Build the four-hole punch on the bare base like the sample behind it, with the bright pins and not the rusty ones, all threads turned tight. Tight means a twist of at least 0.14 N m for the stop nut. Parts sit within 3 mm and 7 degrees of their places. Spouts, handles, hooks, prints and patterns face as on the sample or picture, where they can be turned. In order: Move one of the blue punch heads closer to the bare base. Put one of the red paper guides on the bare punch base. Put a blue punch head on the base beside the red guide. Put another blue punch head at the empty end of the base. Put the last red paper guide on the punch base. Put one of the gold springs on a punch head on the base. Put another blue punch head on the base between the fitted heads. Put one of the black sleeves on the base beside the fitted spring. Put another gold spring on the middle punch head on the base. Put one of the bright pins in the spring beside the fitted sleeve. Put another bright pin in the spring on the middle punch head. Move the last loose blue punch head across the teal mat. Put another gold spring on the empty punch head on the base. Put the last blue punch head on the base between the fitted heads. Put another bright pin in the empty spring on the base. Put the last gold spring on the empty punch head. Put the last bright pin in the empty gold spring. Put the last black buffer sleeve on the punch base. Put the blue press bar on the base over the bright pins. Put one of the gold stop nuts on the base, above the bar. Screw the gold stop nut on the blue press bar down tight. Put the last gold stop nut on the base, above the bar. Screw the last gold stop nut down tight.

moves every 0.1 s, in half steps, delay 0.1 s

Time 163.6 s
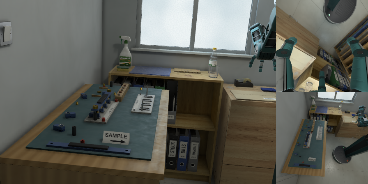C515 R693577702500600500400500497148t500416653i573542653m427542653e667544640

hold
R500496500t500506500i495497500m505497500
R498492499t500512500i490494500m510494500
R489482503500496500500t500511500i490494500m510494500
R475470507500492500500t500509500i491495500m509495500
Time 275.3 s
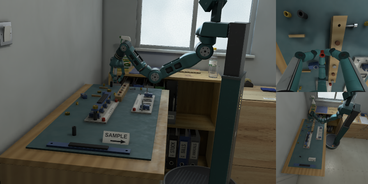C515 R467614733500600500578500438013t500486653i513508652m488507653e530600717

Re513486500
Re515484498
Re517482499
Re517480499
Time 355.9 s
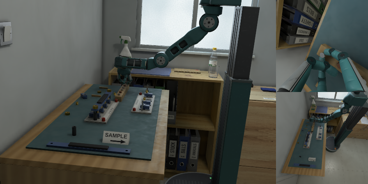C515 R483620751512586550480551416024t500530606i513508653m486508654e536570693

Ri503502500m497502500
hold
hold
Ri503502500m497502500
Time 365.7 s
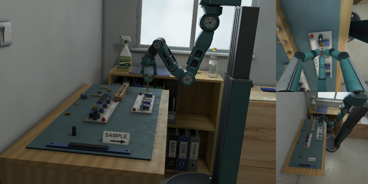C515 R517603698500600500573500432011t500486652i512507652m488507652e575594681

R498500499503500505500t500506497i492496496m508496496
R498500499503500503500
R501512498i493497496m507497496
R501532498i493497497m507497497
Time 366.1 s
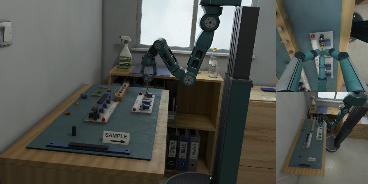C515 R516603698497600502573504432011t500486652i512507652m488507652e577595681

R500540500
R500538500i492496496m508496496
R500532500i491496496
R500528500i492496496m508496496
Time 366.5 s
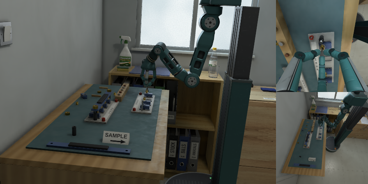C515 R517611698497600502573503432011t500486652i512507652m488507652e583596680

R500522500i492497496m508497496
R500516500i493497496m507497496
R500508500i493497496
R500502500i493497496
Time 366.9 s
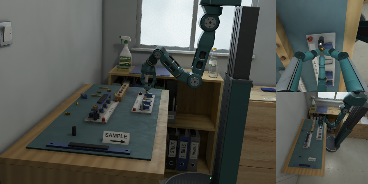C515 R517616698497600502573504432011t500486652i512507652m488507652e585596680

Rt500507497i491496496m509496496
Rt500508496i490495495m510495495
Ri489495495m511495495
Ri489495495m510495495
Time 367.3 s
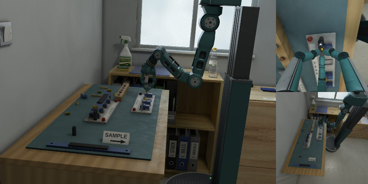C515 R517616698497600502573504432011t500486652i512507652m488507652e585596680

Ri490496495m510496495
Ri490496495m509496495
Rt500507497i491496496m509496496
Rt500503498i495498498m504498498
R500498500t500500499i499500500m501500500
Rt500499500i501500500m499500500
R500498500t500499500i501501500m499501500
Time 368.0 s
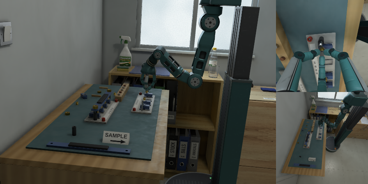C515 R517616698497600502573504432013t500485652i513507653m487507652e585596680

R500496500t500498500i502501499m498501499
R500492500t500497500i502501499m498501499
R497482501t500497500i503502500m497502500
R495468503i503502501
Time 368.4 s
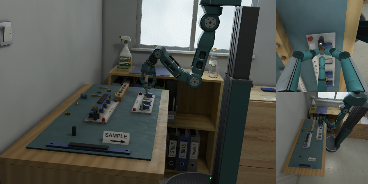C515 R516614698497600502573504432018t500482652i515509652m485509652e584596680

R484460512t500498501m498501501
R466462523
R447474536499502497500
R431488547
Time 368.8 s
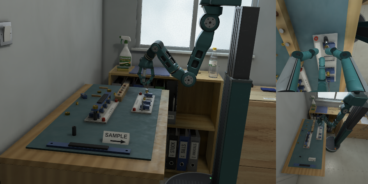C515 R510606702498600502573503432023t500480653i517510653m483510652e572593682

R422498555499502497500
R419506556498502499500
R420514554500502500500
R422522553500502500500
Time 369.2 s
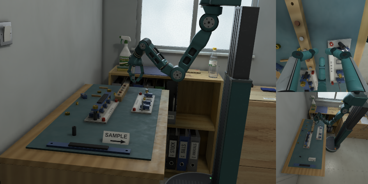C515 R493607714500600501572501431023t500480653i517510653m483510652e558587688

R430526549
R443530541500500500500
R460526527
R479516514
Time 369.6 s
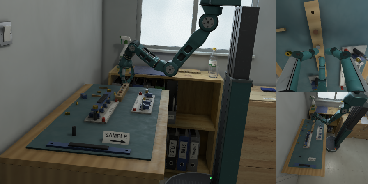C515 R480613723501600500572499430023t500480653i517510653m483510652e550582693

R492508504
hold
hold
hold
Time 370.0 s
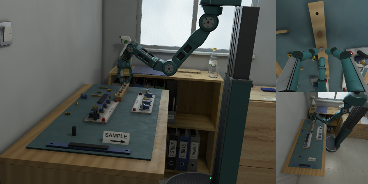C515 R479614724500600500572500430023t500480653i517510653m483510652e550581693

R500512500
R498524499500498500500
R499534497
R499534497
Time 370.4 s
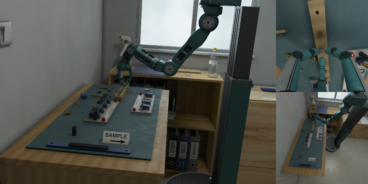C515 R479618724500600500572500431023t500480653i517510653m483510652e551582693

R500526500
R499514502499500502500
R500506500
hold
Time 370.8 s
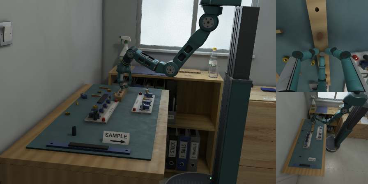C515 R479621724499600500572501431022t500480653i517510652m483510652e552583693

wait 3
Ri501501500m499500500
hold
hold
R501502498t500505500i497498500m504498500
hold
Ri496498500
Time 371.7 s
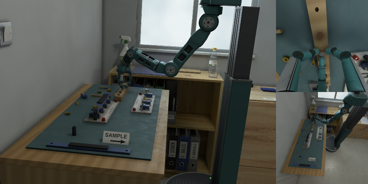C515 R479621723499600500572501431017t500484653i515509652m485508652e552583693

Rt500503499i497498499m503498499
Rt500507497i492495496m508495496
Rt500510495i487493493m513493493
Rt500510495
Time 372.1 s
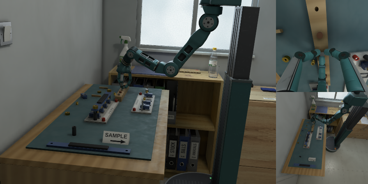C515 R479622723499600500572501431012t500487652i513507652m488507652e553583693

R500498500
R500488500
R500474500
R500462500
